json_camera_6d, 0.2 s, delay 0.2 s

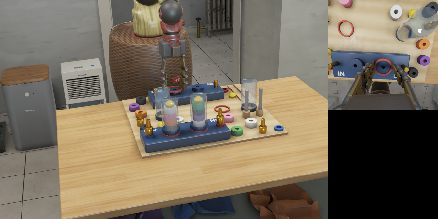R 38 -91 1769, 5 90 43, -95 18 -26, 57. Base. Camera 769, -6 -90 -44
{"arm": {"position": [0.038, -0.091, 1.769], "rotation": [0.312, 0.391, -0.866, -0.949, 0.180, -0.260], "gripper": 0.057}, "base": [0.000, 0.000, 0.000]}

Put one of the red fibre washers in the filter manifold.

{"arm": {"position": [0.038, -0.085, 1.772], "rotation": [0.041, 0.425, -0.904, -0.998, 0.068, -0.013], "gripper": 0.054}, "base": [0.000, 0.000, 0.000]}
